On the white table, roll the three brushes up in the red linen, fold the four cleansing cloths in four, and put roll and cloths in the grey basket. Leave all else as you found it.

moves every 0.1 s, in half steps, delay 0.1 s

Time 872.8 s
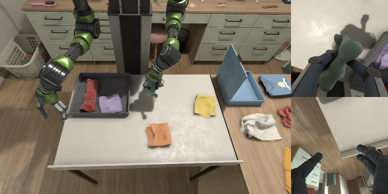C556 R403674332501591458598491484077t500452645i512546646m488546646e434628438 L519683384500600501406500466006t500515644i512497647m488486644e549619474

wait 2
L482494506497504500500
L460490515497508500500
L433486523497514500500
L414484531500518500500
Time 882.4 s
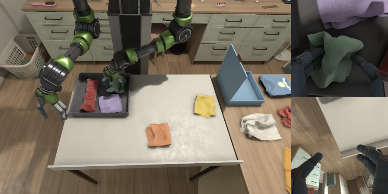C556 R403674332501591458598491484077t500452645i512546646m488546646e434628438 L459708406500600500400500497067t500540646i512457646m488457646e554628438

L502490504i500502500
L503486505t500502500i500502500m500502500
L505484504
L505484504
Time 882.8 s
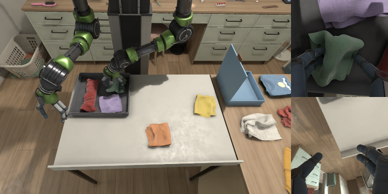C556 R403674332501591458598491484077t500452645i512546646m488546646e434628438 L460706406500600500400500497066t500542646i512458646m488458646e555628438

L503486502
hold
L500494503
hold
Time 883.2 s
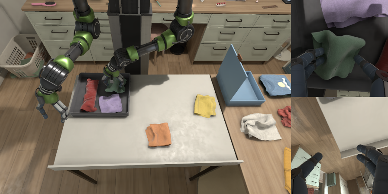C556 R403674332501591458598491484077t500452645i512546646m488546646e434628438 L460705407500600500400500497066t500542646i512459646m488459646e555627438

L500498503
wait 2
L505498504t500495500i500505500m500505500
L508498506
L511498512t500495500i500505500m500505500
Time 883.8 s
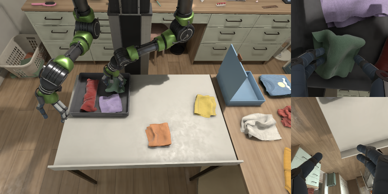C556 R403674332501591458598491484077t500452645i512546646m488546646e434628438 L460704407500600500400500497062t500540646i512461647m488461646e555627438

L514498514t500495500i500505500m500505500
L516500515t500497499i500502500m500502500
L514502514t500491498i500506499m500506499
L511506512t500498500i500502500m500502500
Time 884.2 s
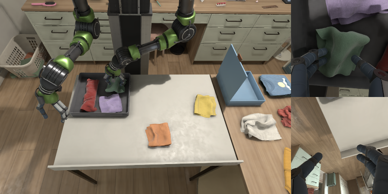C556 R403674332501591458598491484077t500452645i512546646m488546646e434628438 L463704409500600500400500497051t500534645i512466646m488466646e558627439

L508512509t500494499i500505499m500505499
L505512507t500503501i500500501m500499501
L502510504
L500506503
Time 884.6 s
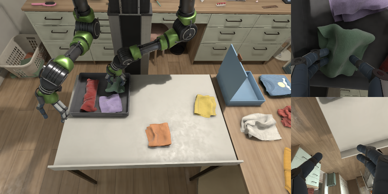C556 R403674332501591458598491484077t500452645i512546646m488546646e434628438 L464706410500600500400500497046t500531645i512468646m488468646e559627439

Li500499500
hold
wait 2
L502504501498500499500
L500508500
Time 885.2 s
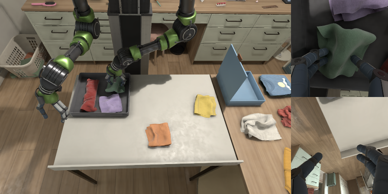C556 R403674332501591458598491484077t500452645i512546646m488546646e434628438 L464707410500600500400500497050t500534646i512467647m488467647e559627439

L499512502498500496500
L499512502
L500510503
L502508501
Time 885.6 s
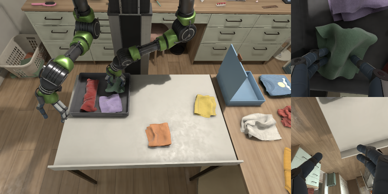C556 R403674332501591458598491484077t500452645i512546646m488546646e434628438 L463708410501600499400501497049t500533645i512467647m488466647e558627439

L502506501
L502504501m500501500
Lt500502501
Li500501500
Lt500503501
Lt500503500m500502499
hold
Lt500503500
Lt500506501i500498500m500498500
L502502501t500516500i500488499m500488500
L499502502t500527499i500477499m500480500
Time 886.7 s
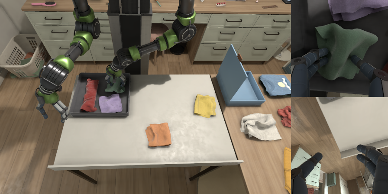C556 R403674332501591458598491484077t500452645i512546646m488546646e434628438 L463708410501600499400501497051t500535645i512466647m488467646e558627439

L499502502t500527498i500476498m500483500
L496502502t500521498i500488500m500487500
L496500502t500511498i500498500m500491500
L496500502t500499501i500503501m500499500
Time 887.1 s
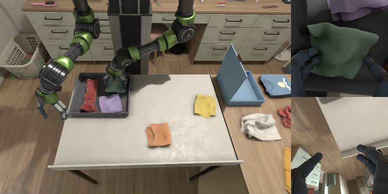C556 R403674332501591458598491484077t500452645i512546646m488546646e434628438 L463708410502600499400502497102t500565644i512445646m488448646e557627438

L496500502t500488502i500507501m500507500
L494502501t500480503i500511501m500513500
Lt500496501i500501500m500499500
L494502501t500498500i500502500m500502500
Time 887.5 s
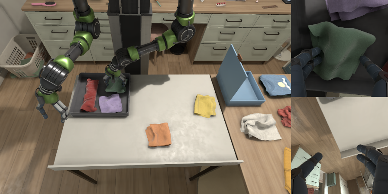C556 R403674332501591458598491484077t500452645i512546646m488546646e434628438 L462708410502600499400502497081t500551646i512452647m488454646e556627438

Lt500494500i500506500m500507500
Lt500490500i500508500m500509500
Lt500494500i500506500m500507500
Lt500497499i500505500m500505500
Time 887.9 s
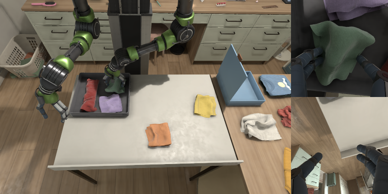C556 R403674332501591458598491484077t500452645i512546646m488546646e434628438 L461708410502600499400502497071t500546646i512456647m488458646e556627438

Li500504500m500505500
L499500502
Li500503500
Li500503500
hold
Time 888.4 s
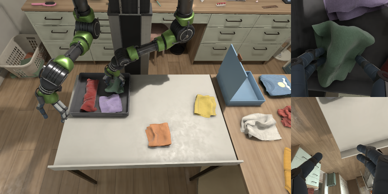C556 R403674332501591458598491484077t500452645i512546646m488546646e434628438 L461708410502600499400502497067t500545645i512459647m488462646e556627438

Lm500502500
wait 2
Lt500501500i500499500m500500501
L502502501t500507501i500492501m500491502
L503502502500500503500t500514501i500483501m500481501
L506502502t500516500i500481500m500478500
L508504503499500504500i500483499m500479499
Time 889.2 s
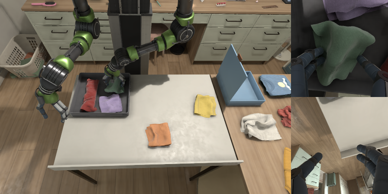C556 R403674332501591458598491484077t500452645i512546646m488546646e434628438 L461708410502600499400502497079t500551646i512453648m488457648e556627438

Li500488498m500484498
L506502502501500506500i500492498m500489498
hold
Li500499500m500497499
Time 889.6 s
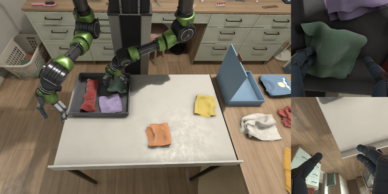C556 R403674332501591458598491484077t500452645i512546646m488546646e434628438 L462708410500600499400500497109t500562645i512435646m488435646e557627438

Li500501500m500499499
Li500502501m500501500
L502502501i500503501m500502500
Li500504501
L502500501i500505501m500503501
Li500506501m500504501
Li500506501m500504501
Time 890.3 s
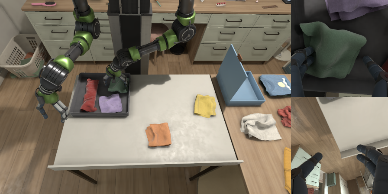C556 R403674332501591458598491484077t500452645i512546646m488546646e434628438 L462708410499600500400499497109t500562645i512436646m488436646e558627439

Lm500504501
Li500505501m500504501
hold
Lm500504501
L500498503500500500500
L499492502i500503501
L496482502
L494470501i500501500
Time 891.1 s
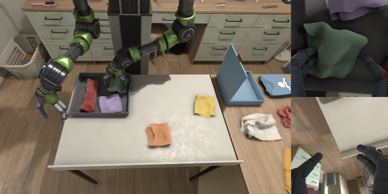C556 R403674332501591458598491484077t500452645i512546646m488546646e434628438 L462708410500600500400500497104t500562645i512441647m488440647e558627439

L497458500i500498500m500499500
L501450498
L504446498
L508446496m500499500
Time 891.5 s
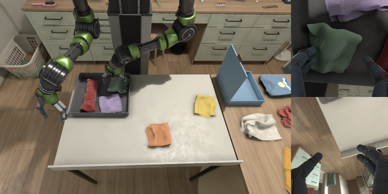C556 R403674332501591458598491484077t500452645i512546646m488546646e434628438 L462702410499600500400499497105t500562645i512440647m488440647e559627439

L512446494
L516452492
L519458492
L518468494
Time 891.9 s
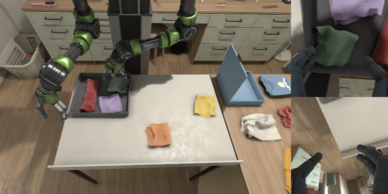C556 R403674332501591458598491484077t500452645i512546646m488546646e434628438 L463693409499600500400499497105t500562645i512440647m488440647e561626440

L515476497
L510486497
hold
hold
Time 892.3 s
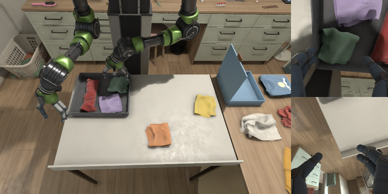C556 R403674332501591458598491484077t500452645i512546646m488546646e434628438 L466689408499600500400499497105t500562645i512440647m488440647e563626442

hold
L521494493t500497500i500502499m500502499
L544490484t500488500i500510499m500510499
L578486470t500488500i500511500m500511500
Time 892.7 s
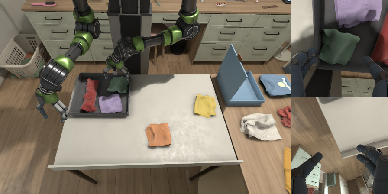C556 R403674332501591458598491484077t500452645i512546646m488546646e434628438 L467688407499600500400499497102t500561645i512441647m488441647e563626442

L600484462t500488500i500512500m500512500
L614482456t500488500i500513500m500513500
L619484454500502497500t500489500i500512500m500512500
L620488452t500495500i500503500m500503500
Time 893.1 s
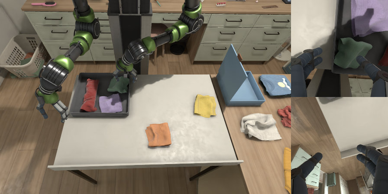C556 R403674332501591458598491484077t500452645i512546646m488546646e434628438 L483686400499600500400499497072t500545646i512456647m488456646e568623452

L618492451t500498500i500502500m500502500
L619496449t500495500i500504500m500504500
L619500449t500489498i500509499m500509499
L621502448t500498500i500502500m500502500
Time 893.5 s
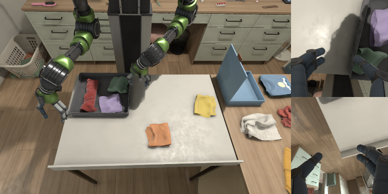C556 R403674332501591458598491484077t500452645i512546646m488546646e434628438 L505685391500600500400500498057t500537645i512463646m488463646e560620469

L621504448t500502500
L621504448
L621506448
L621506448
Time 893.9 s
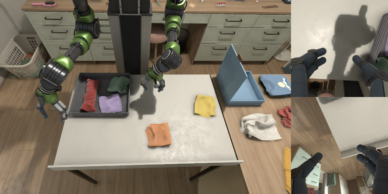C556 R403674332501591458598491484077t500452645i512546646m488546646e434628438 L524685383499600500400499498059t500538645i512462647m488462646e543622469

L622508449
L624508450
L624508450
L625510451
